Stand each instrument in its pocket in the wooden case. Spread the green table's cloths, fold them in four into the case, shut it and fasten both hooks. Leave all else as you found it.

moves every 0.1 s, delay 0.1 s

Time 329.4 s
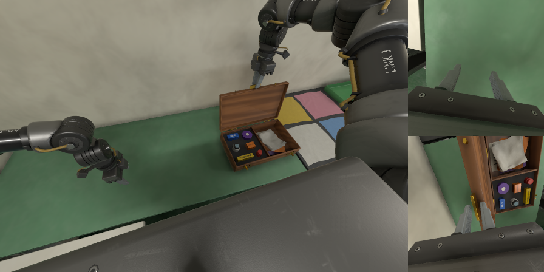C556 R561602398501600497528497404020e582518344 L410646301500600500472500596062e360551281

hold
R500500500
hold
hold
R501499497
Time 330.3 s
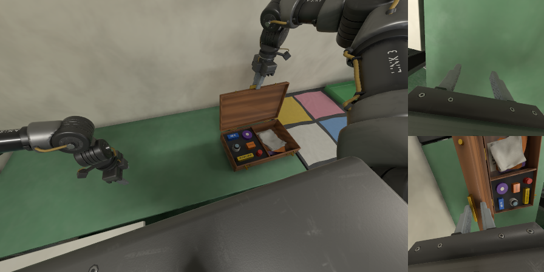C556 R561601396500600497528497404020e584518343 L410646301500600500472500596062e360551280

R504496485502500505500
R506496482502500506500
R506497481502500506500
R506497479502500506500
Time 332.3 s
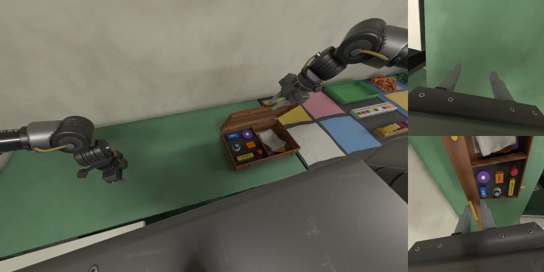C556 R570602363461591513526525407020e636534307 L410646301500600500472500596062e359551281

hold
R500501500
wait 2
R501502498500499501500
R501504496501499503500
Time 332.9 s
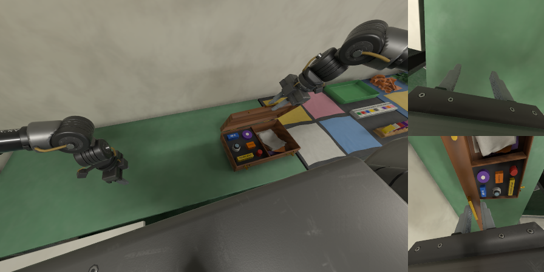C556 R571602362460591514527526407020e637535305 L410646301500600500472500596062e359551281

R502506492501499504500
R503508489502499504500
R504510486503498505500
R504512483504498506500
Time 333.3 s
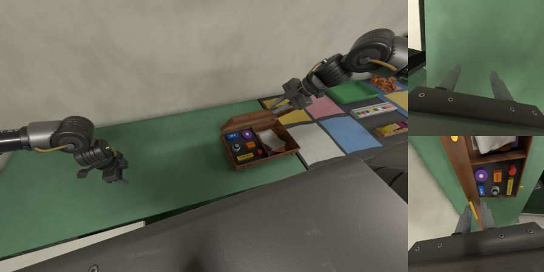C556 R572603359455588516527530408020e640539301 L410646301500600500472500596062e359551281

R505514482505499505500
R505515482505499505500
R504517482506499505500
R504518483506499505500
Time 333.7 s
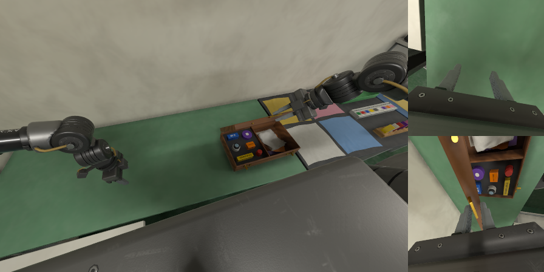C556 R574608351448583521526539412019e646548288 L410646301500600500472500596062e359551281

R504519484506499505500
R503519485506498505500e504524468
R503520486507498505500e502524468
R503519487507498505500
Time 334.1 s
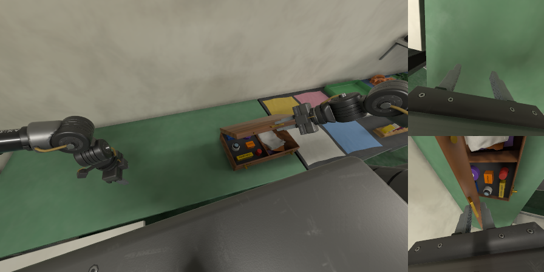C556 R576614343442576528525549417019e649558273 L410646301500600500472500596062e359551281

R504519485507499505500
R504518486507499504500
R504519486507499504500
R504519488508499504500e495520469
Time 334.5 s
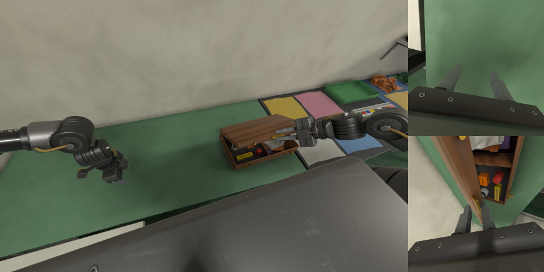C556 R578622337436569534523559423020e649566259 L410646301500600500472500596062e359551281

R503520488509500503500
R503519489510500503500
R503519490510500502500
R503519491510501502500
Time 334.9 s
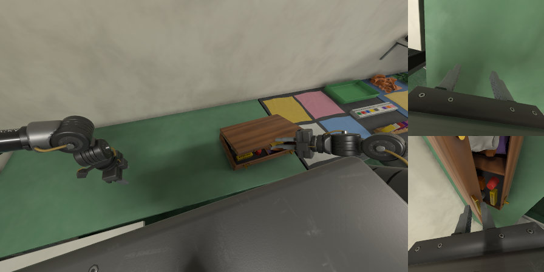C556 R579631332433561542520570432020e646574246 L410646301500600500472500596062e359551281

R502518493509501502500
R502518494509501502500e487521479
R501516495508501502500e487520481
R501515495507501502500e488517484
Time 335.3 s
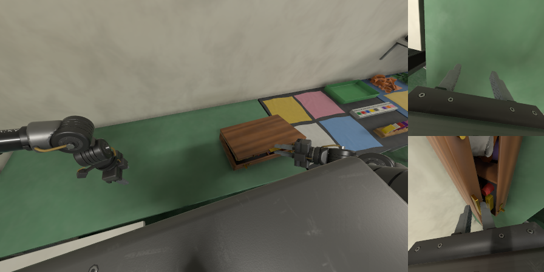C556 R580638329432553551518579441020e642581236 L410646301500600500472500596062e359551281

R502514496507500502500e487518487
R501512497506500502500e485521488
R501511498505501501500e485520489
R500510498504501501500e486519491
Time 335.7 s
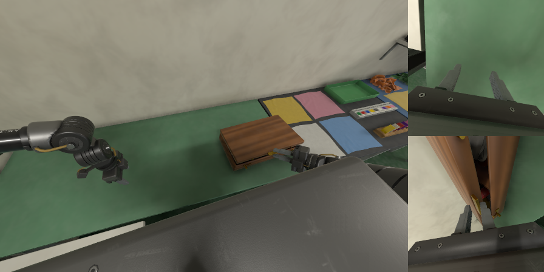C556 R581644327431546556515585449020e636590230 L410646301500600500472500596062e359551281

R500508499504500501500e488516493
R500507499503500501500e489513495
R500506499503500501500e491511496
R500505499e492509496
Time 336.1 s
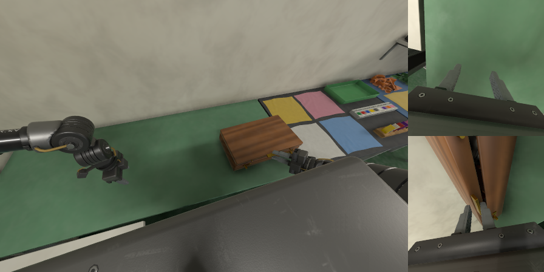C556 R581648327430542558514587454020e631597227 L410646301500600500472500596062e359551281

R500504500502500500500
R500503500502500500500
R500503500502501501500
R500503500e494507497
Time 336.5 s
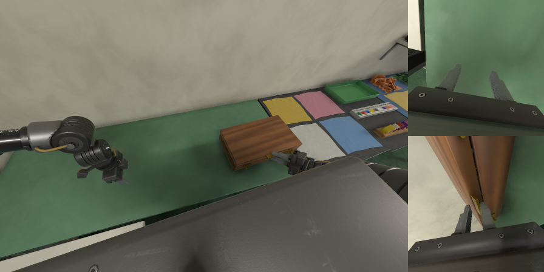C556 R581650326430540560513589456020e628599226 L410646301500600500472500596062e359551281

R500503499501500500500e494507498
R500503499501500500500
R500503500501500501500
R500503500501500501500
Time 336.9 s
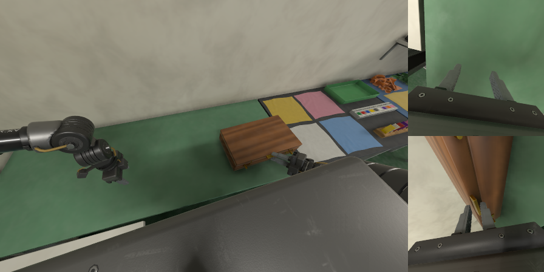C556 R581651326430538561512590458020e626602225 L410646301500600500472500596062e359551281

R500501500501500500500
hold
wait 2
R502499498500500500540 L505500500502501499500
R505498496500500500540 L511500501504503498500
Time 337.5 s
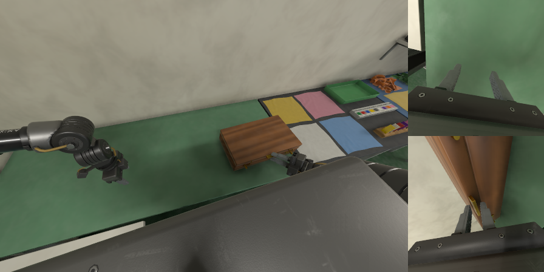C556 R581651326430537561512590459020e626602225 L410646301500600500472500596062e359551281

R507496494500500500540 L518500501505506498500
R509495493 L523500502506508498500
R512495491501499499500e502493493 L529500503508510497500
R514495491502499498500 L534500503509511496500
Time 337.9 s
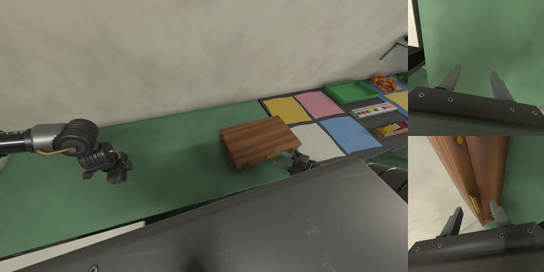C556 R584650324430537561512590459062e627600223 L416646302503600506479494598062e361553282

R514497493503498498500 L536500502510512495500
R513499497504497497500 L536499502510512495500
R511501499505497496500 L536500503510512496500
R509502500505497496500 L537499503510511496500e516513513
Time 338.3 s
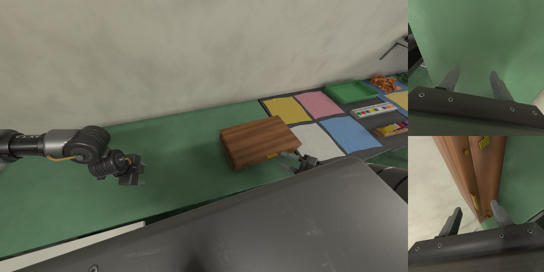C556 R589648321430537560516591463062e628596222 L431646303511598519495482598062e366558287

R508502501504497497500 L537499503510511496500e516514512
R508501501504497497500 L536499502510512496500e514516509
R508502501505497496500 L536500502510512495500e513519505
R508501501505497496500 L536499502510512495500
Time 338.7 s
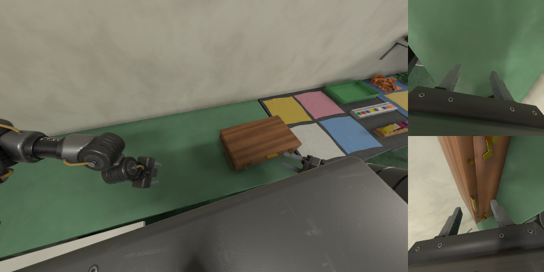C556 R593649321429537560523593470062e630595223 L447646304521593530511467594062e373564292

R508501501504497496500 L536499502510511496500
R509501501505497496500 L537499502511512496500
R509503501505497496500 L537499502510512495500
R508502501505497496500 L536499501510512495500
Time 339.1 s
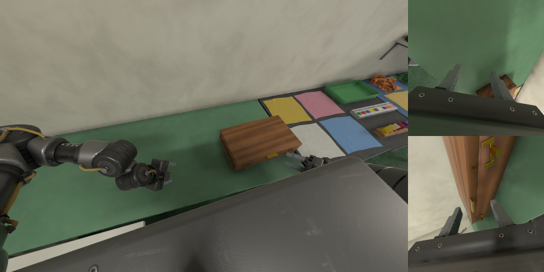C556 R597650322428537559530593478062e633593225 L462646305532586539524453585062e379573293

R508501501504497497500 L536498501510511496500
R509501501504497496500 L536498501510511496500
R509502501505497496500 L537498501510512495500e504538479
R509503501505497496500 L537499501511512495500e504540475
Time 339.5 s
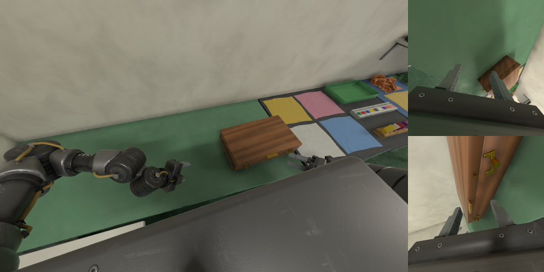C556 R601650322428537558535592485062e635591228 L478645305544578544534440573062e383586290

R508502502505498497500 L538499501511512495500e509540476
R508502503504497496500 L540501502510511495500
R508503504504497496500 L544503503510511495500
R508504505505497496500 L546505504510511496500
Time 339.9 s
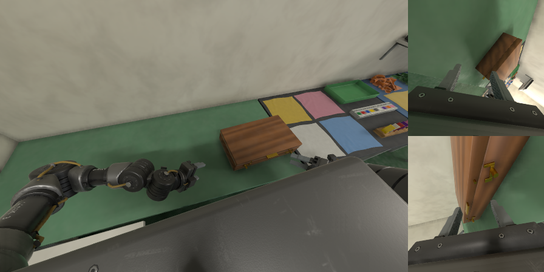C556 R604651323427537558541591493062e637589231 L494645306557569546541428556062e387602281

R509505506505497496500 L547506504509510496500e530524494
R509504506504497497500e501504511 L547506504508510496500e531517499
R508504507504497497500e499507510 L546507504508510496500e533514501
R508504506505497496500e499507510 L546508504509510496500e534512502
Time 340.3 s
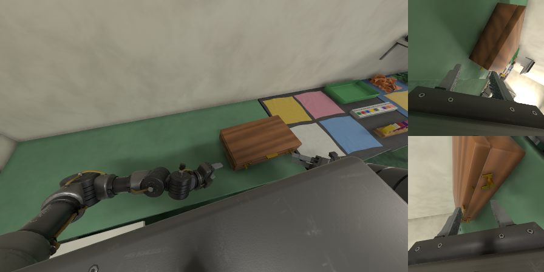C556 R608653325427537557546589501062e638589235 L514648307567560544545420540062e400613279

R508504506505497496500e499506511 L546508504509509496500e535509503
R508504506505497496500e498507511 L546508504508509496500
R506505507504497496500e498509513 L546509505507509496500
R504506509504497496500e496510513 L543510508507508497500
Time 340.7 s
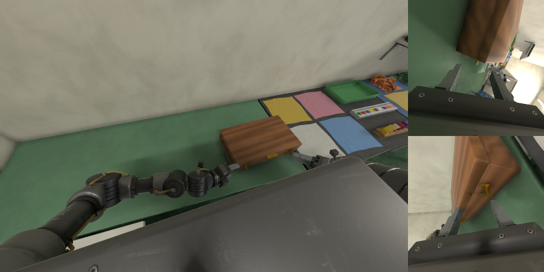C556 R611655328426537557551586510062e637592240 L534651309576551541545414524062e415617280

R499505509503498497500e496511512 L538510510505506498500
R495505508502499499500e494511509 L530510511503504499500
R494503506e495510505 L521508510
R494502504e496507503 L514507509
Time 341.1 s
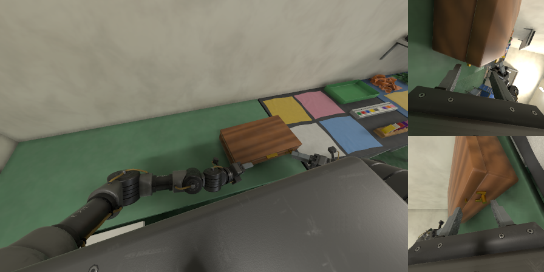C556 R611658331426537556553583515062e635597244 L550656313581545538544411513062e429617282

R494501503500500499500e497506501 L509505507
R495501503e498504502 L506503505
R497501502e499503502 L503502503
hold
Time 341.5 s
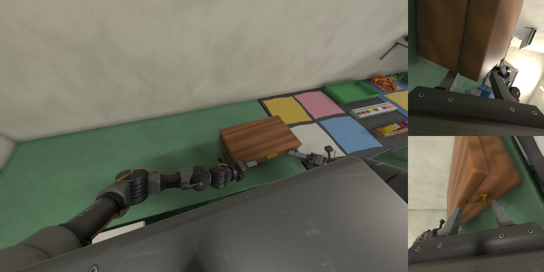C556 R609658333426538556554583516062e634599245 L555658316581545537544411513062e435617282

hold
hold
R499498500
R499496500 L500498500
R498495499 L501496500501500500500
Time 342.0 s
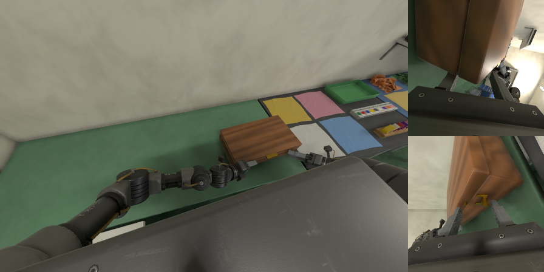C556 R609658333426538556554583516062e634600245 L555658316581545537544411513062e435617282

R498495499 L501495500
R499495500500499499500 L500496499500500501500
R499495500501499498500 L499495500499500502500
R499494500501500497500 L500495500499500503500
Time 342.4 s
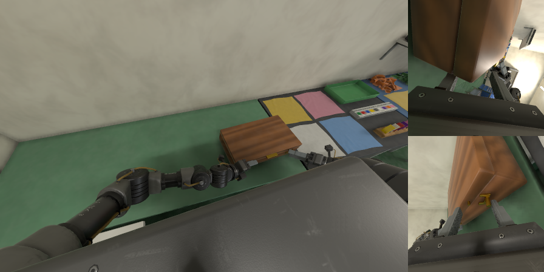C556 R608657333426538556554582516062e634599244 L555657316581546538544411513062e435616283

R499494500501500497500 L500494500499500503500
R498494499501500497500 L501494500499500503500
R498494499501500497500 L502494500499500503500
R498495499501500497500 L502495500499500503500
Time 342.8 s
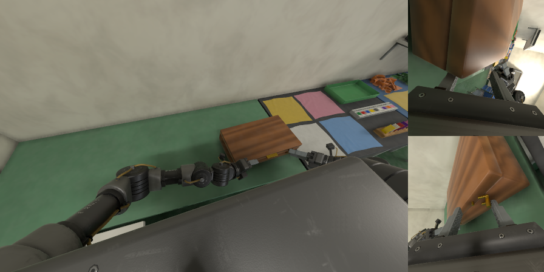C556 R608654333428541556558580517062e634598241 L555655316578550537548414514062e436614285

R497495499501500497500 L503495501499500503500
R497496499501500498500 L503496501499500504500
R496496499501500498500 L504496501500500503500
R501501500500500500500 L498501499500500500500
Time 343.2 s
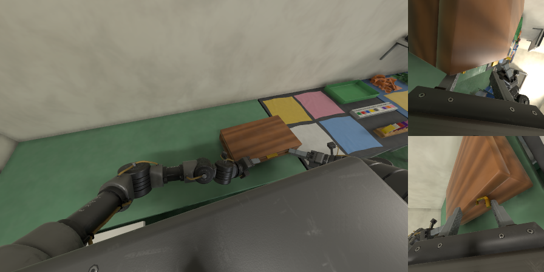C556 R607653333430543557562577518062e634598239 L556653316576554536553416516062e438612287

hold
hold
hold
hold
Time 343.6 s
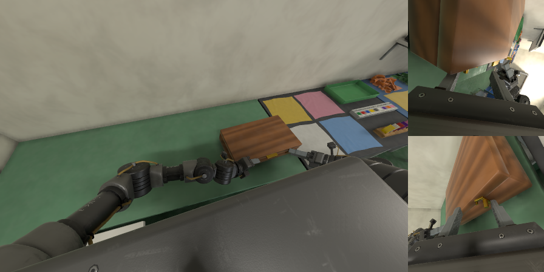C556 R608653333430543557562577518062e634598239 L556653316576554536553416516062e438612287

L500500500
R499499500501500499500 L501500500500500501500
R497498500 L503499501500500502500
R497497500501500498500 L504498501
R498498499 L503498501500500502500
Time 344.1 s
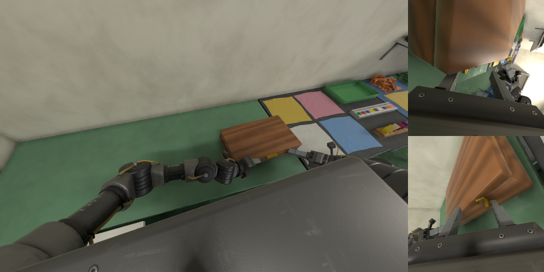C556 R607652333430543557562576518062e634598239 L557653316575556536554417516062e439612287

R498498499500500498500 L502498500
R497498499 L502498500499500502500
R497498499501500499500 L502498500
R497498499501500499500 L502498500500501502500
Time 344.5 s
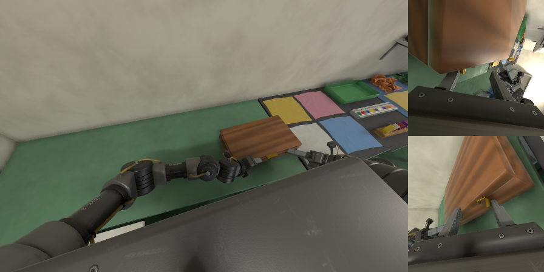C556 R606652333432545558564574518062e633598237 L558652317573558536556419516062e441611288

R496498499501500498500 L502498500
R496498499 L502498501500500501500
L502498501
R498499499 L502498501499500501500
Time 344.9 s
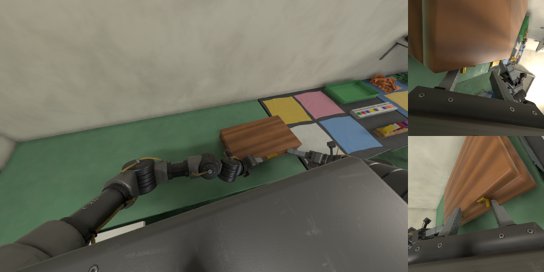C556 R605651333433546558566573519062e633598236 L558652317572560535558420516063e442610289

R497499499500500499500 L502499501
L502499501
R498499499 L501499500
R498499499500499499500 L501499500500500501500
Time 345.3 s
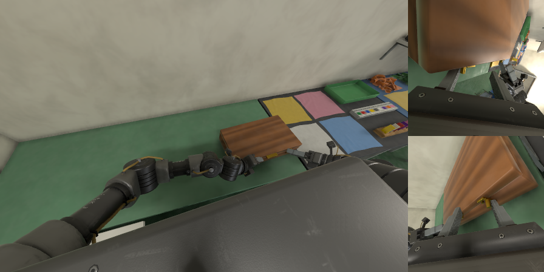C556 R605651332433546558567572519062e632598235 L559651317571561535559421517062e444609289

hold
hold
R498499500
hold
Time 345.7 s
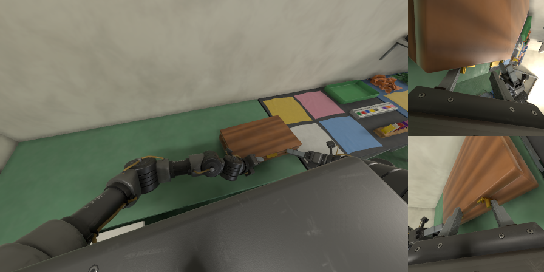C556 R604651332433547558567571519062e633598235 L559651317571562535560422517062e444609289

hold
R498499499501500500500
hold
L501499500
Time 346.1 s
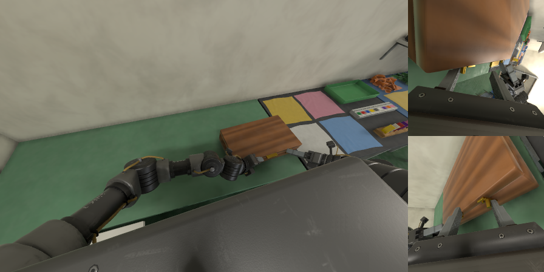C556 R604651332434547558568571520063e632598234 L559651317571562535560422517062e444609289

hold
L501498500500500499500
hold
L501499499
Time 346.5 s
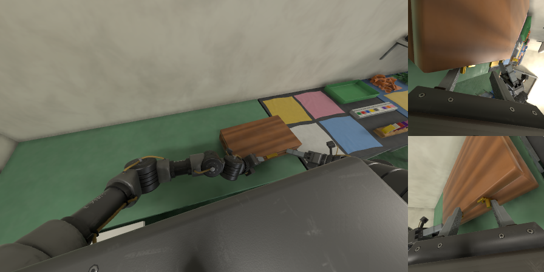C556 R604651332434547558568571520063e632598234 L560651317571561535560422517063e445609289

hold
L501499500
hold
L501498500
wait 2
R501499499499500501540 L500499498501499499540
R503499498499500502540 L499499495501499499540
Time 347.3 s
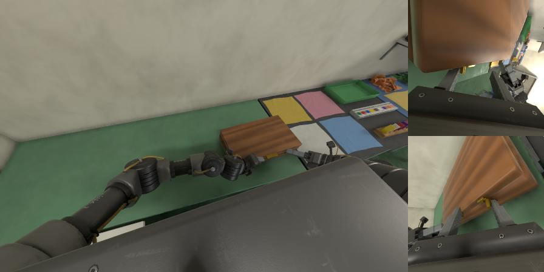C556 R604651332434547558568571520063e632598234 L560651317571561535560422517063e445609289

R504498497499500502540 L496497490500500499540
R504498496500500501540 L493496488500500500531
R505497495500500500530 L487493486
R507496493 L481490484499501501500
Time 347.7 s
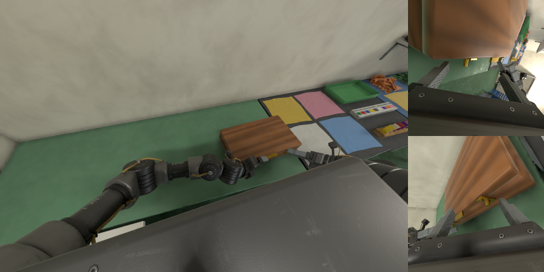C556 R606650331433546558566573519101e633597235 L558650313571561536559421517110e443610288

R509493492 L473487485498501502500
R510491492 L466486487498501504500
R509490492 L462486489498501504500
R509490492 L461486491497501504500
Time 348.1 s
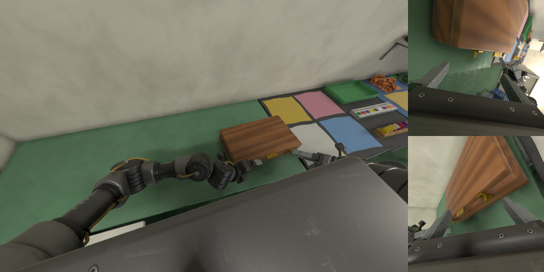C556 R610647328433546558566572519110e635594232 L546644307569564534562424518110e434610289

R509489492 L460487492497501505500e475486511
R510488493 L460488492496501505500e476482513
R509488493 L459488492495500504500e476480512
R508488493501500499500 L459488493494498504500
